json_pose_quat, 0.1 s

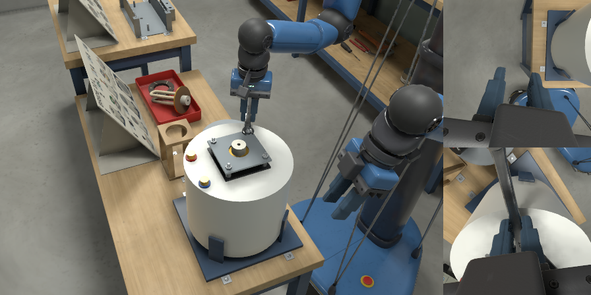R 453 -149 1003, 1 -1 -100, -79 61 -2, 13. L 518 225 1083, 36 -12 -93, -32 -95 0, 30. Base. Camera 955 527 1691, -38 -61 -69, -85 52 1
{"right": {"position": [0.453, -0.149, 1.003], "rotation": [0.002, -0.442, 0.897, -0.008], "gripper": 0.013}, "left": {"position": [0.518, 0.225, 1.083], "rotation": [0.031, 0.968, -0.160, 0.189], "gripper": 0.030}, "base": [0.000, 0.000, 0.000]}

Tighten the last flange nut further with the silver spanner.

{"right": {"position": [0.444, -0.140, 1.002], "rotation": [-0.003, -0.387, 0.922, 0.000], "gripper": 0.000}, "left": {"position": [0.517, 0.227, 1.083], "rotation": [0.032, 0.968, -0.160, 0.190]}, "base": [0.000, 0.000, 0.001]}
